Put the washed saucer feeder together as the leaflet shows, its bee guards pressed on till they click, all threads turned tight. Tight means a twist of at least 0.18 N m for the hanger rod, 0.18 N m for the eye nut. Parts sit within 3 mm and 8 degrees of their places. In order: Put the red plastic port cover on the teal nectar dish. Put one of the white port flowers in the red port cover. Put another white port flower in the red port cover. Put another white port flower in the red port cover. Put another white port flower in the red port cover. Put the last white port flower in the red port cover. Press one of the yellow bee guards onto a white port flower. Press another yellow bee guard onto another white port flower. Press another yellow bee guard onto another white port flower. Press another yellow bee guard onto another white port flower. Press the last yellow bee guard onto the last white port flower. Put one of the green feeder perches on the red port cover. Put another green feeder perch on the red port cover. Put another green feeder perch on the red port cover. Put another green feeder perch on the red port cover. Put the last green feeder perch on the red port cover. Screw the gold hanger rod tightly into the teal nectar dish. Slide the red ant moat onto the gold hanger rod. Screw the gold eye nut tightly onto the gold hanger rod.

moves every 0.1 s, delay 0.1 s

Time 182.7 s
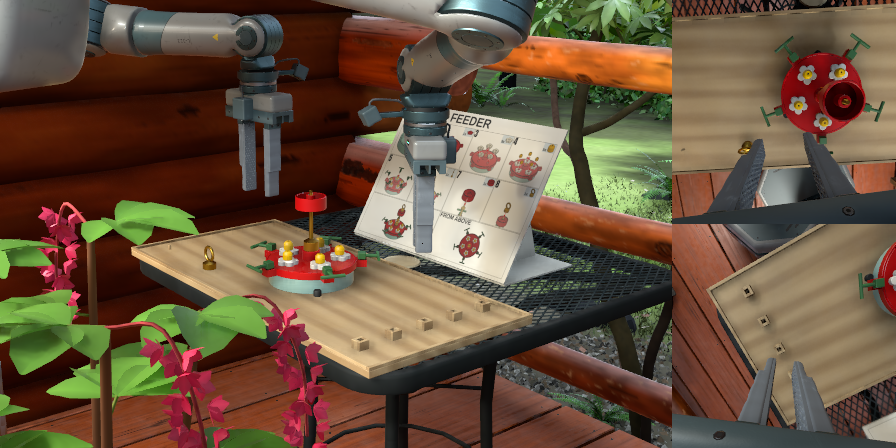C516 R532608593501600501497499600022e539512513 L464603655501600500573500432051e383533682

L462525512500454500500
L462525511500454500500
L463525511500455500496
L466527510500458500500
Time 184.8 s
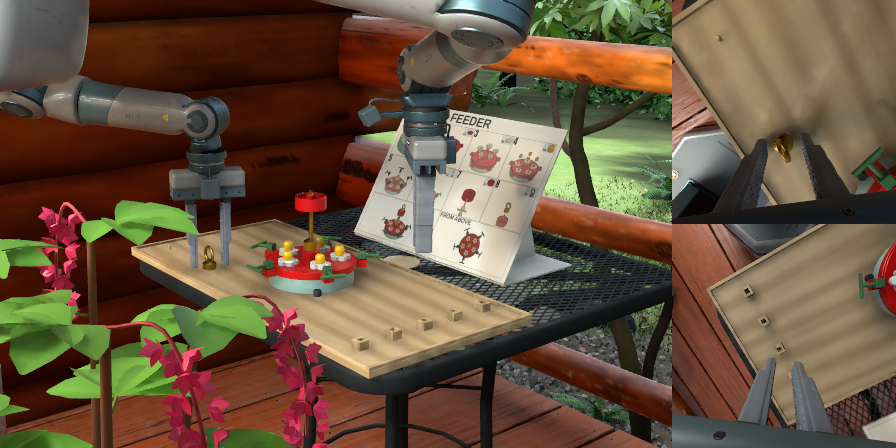C516 R532608593501600501497499600022e539512513 L441639663500600499596500528044e358559677

hold
L499499500500500500460
L499499500500500500460
L499499500500500500460
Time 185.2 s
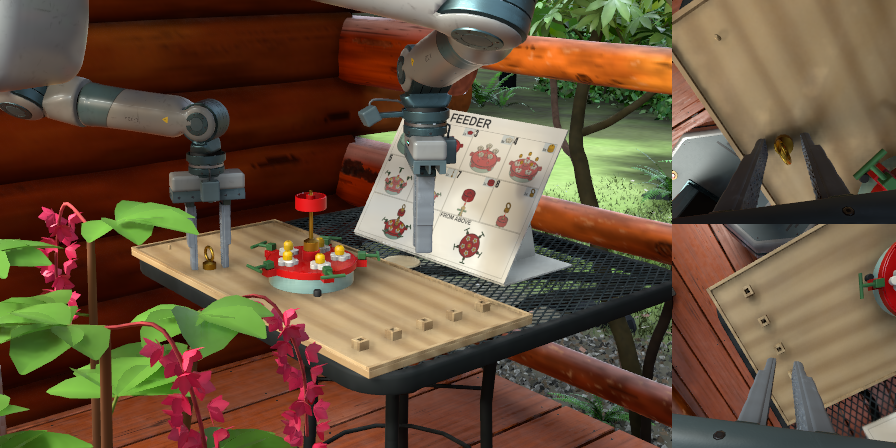C516 R532608593501600501497499600022e539512513 L441639663500600500596500528043e358559677

L499499499500500500490
L499497499500500500490
L500487499500500500490
L502474499500499500500
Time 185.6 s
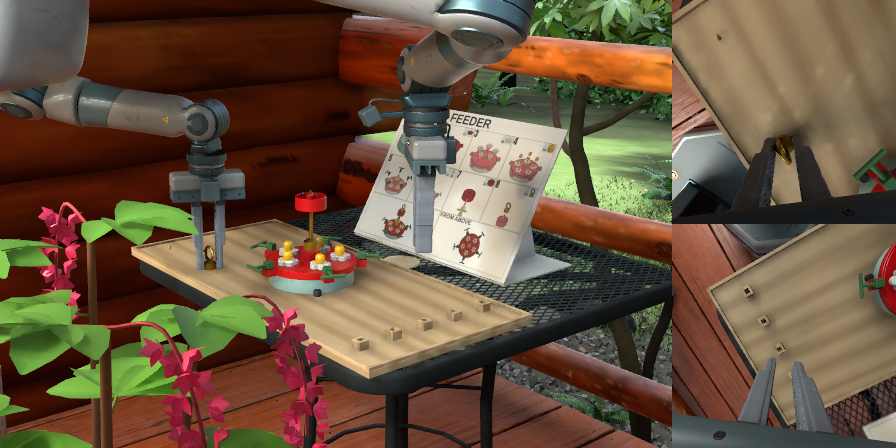C516 R532608593501600501497499600022e539512513 L441639663500600499596500528024e358559677

L512459496500495500500
L524450492500491500500
L537448487500486500500
L544450484500484500500
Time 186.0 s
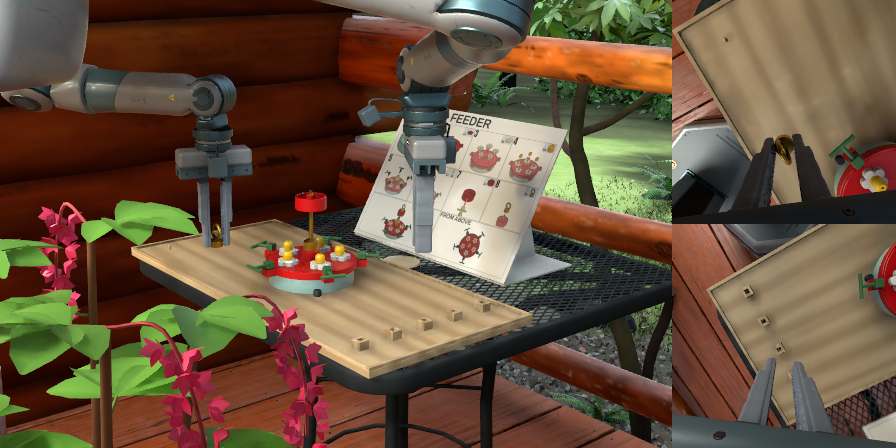C516 R532608593501600501497499600022e539512513 L446626661500600500594500534024e361555679

L548452483500482500500
L549452483500482500500
L549452483500482500500
L548452483501482500500
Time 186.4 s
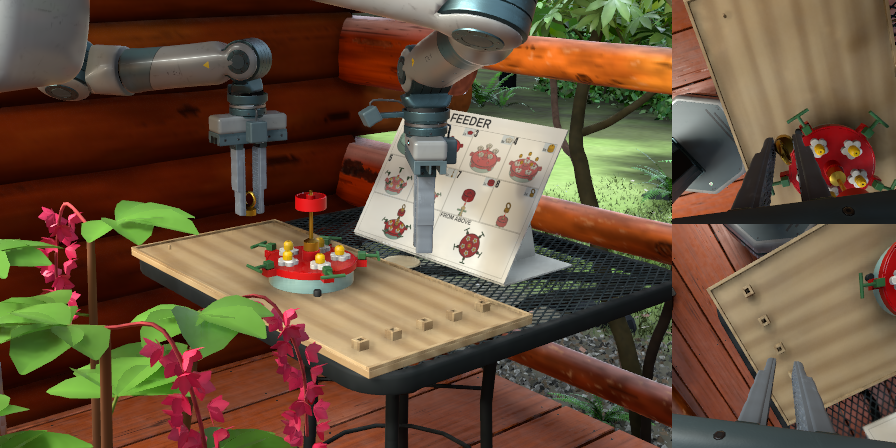C516 R532609593501600501497499600022e539512513 L463610656500600499585501553024e378550676

L548452483501482499500
L547455483501482499500
L544464484500484499500
L538476486500486500500
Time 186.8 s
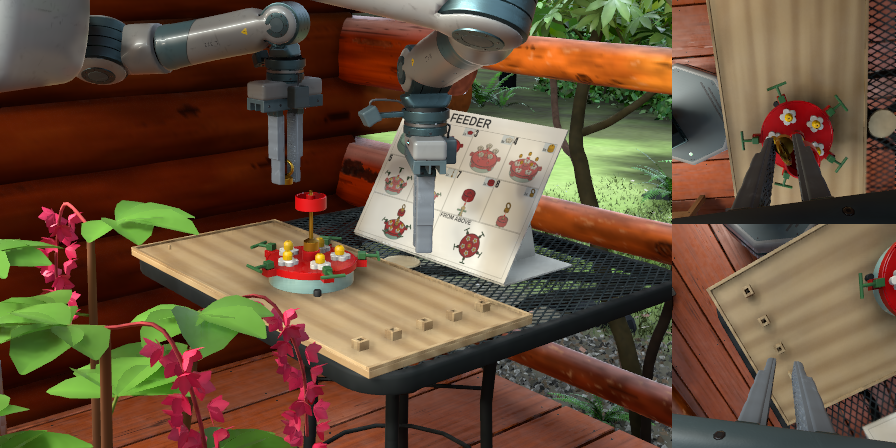C516 R532608593501600501497499600022e539512513 L481593650500600500571500571024e399539667

L525493490500490500500
L513506495
L504512498
L500512500
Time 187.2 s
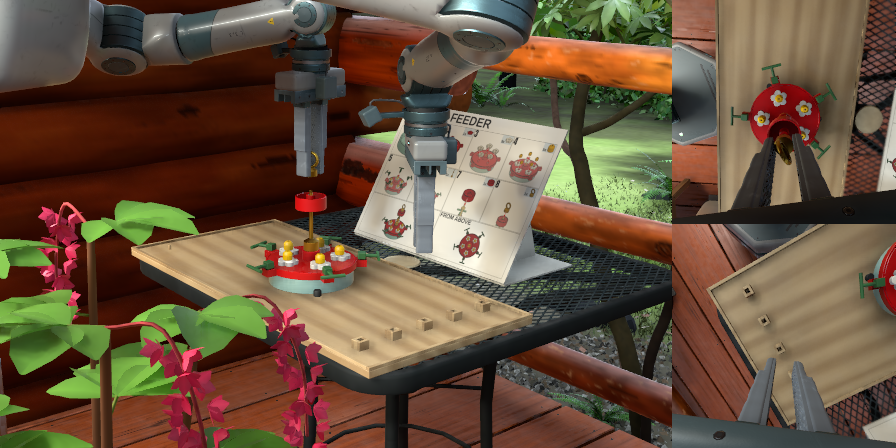C516 R532609593501600501497499600022e539512513 L488593648499600500564501577024e405537663

L499507499
hold
hold
hold
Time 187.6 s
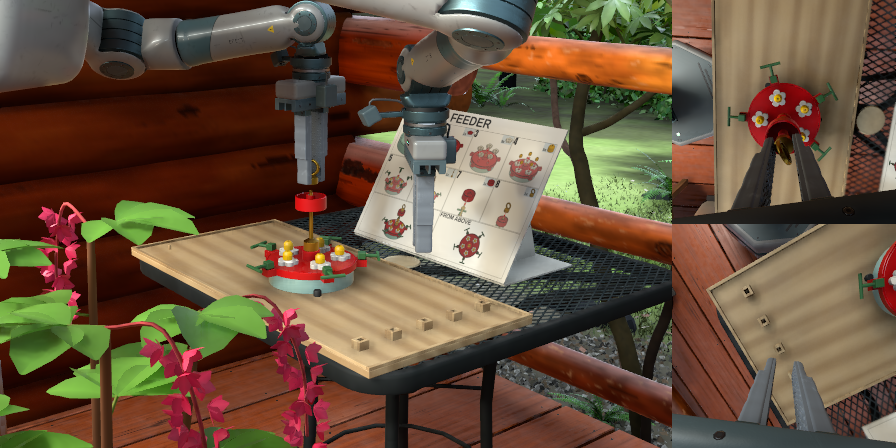C516 R532608593501600501497499600022e539512513 L488596648500600500564500577024e405538662

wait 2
L498501500
L499503499
L499506499
L499506499
